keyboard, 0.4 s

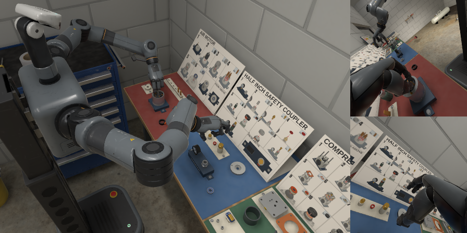R 162 863 751, 32 94 10, 91 -34 24, 78, tips 17 -1 123, 28 94 125, 6 94 125, -13 40 67. L -108 940 1123, 2 99 -12, -37 12 92, 0, tips 18 -45 121, 25 -58 122, 6 -44 75, -13 -40 67. Base. Camera 1861, 0 71 70, 100 0 0

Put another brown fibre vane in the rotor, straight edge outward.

L> z4 thumb -4 25 8 index 0 -6 1
